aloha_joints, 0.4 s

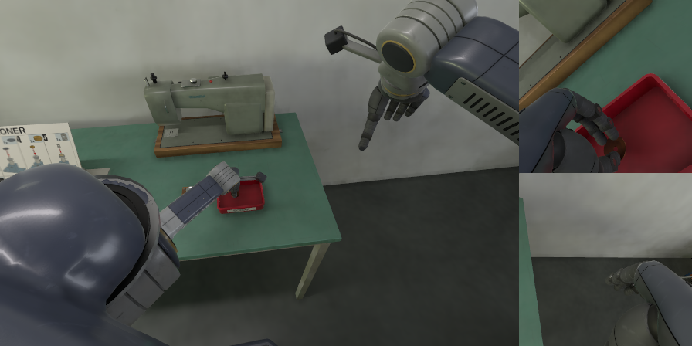R joints -1 106 -82 72 67 -92 71, 539 82 444, 0 0 -100, 100 0 0, 96, tips 15 -12 123, 21 106 124, 4 106 125, -13 107 122, -28 104 102. L joints -94 -34 89 86 6 -60 50, 470 417 50, -1 0 -100, -77 -64 0, 13, tips 14 -32 124, 24 -58 125, 6 -61 126, -10 -43 56, -22 -41 51. Torso joints 693. Camera 97 47 751, 53 38 -76, 58 -82 0
[-1.640, -0.594, 1.552, 1.493, 0.112, -1.042, 0.881, 0.14, 0.014, -0.032, 0.124, 0.024, -0.058, 0.125, 0.006, -0.061, 0.126, -0.010, -0.043, 0.056, -0.022, -0.041, 0.051, -0.021, 1.846, -1.427, 1.261, 1.169, -1.600, 1.247, 1.00, 0.015, -0.012, 0.123, 0.021, 0.106, 0.124, 0.004, 0.106, 0.125, -0.013, 0.107, 0.122, -0.028, 0.104, 0.102, 0.693]

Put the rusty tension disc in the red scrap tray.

[-1.647, -0.563, 1.538, 1.415, 0.071, -0.966, 0.902, 0.13, 0.015, -0.030, 0.124, 0.024, -0.065, 0.125, 0.007, -0.066, 0.125, -0.010, -0.043, 0.060, -0.021, -0.040, 0.055, -0.020, 1.846, -1.426, 1.262, 1.170, -1.600, 1.248, 1.00, 0.015, -0.012, 0.123, 0.021, 0.106, 0.124, 0.004, 0.106, 0.125, -0.013, 0.107, 0.122, -0.028, 0.104, 0.102, 0.693]
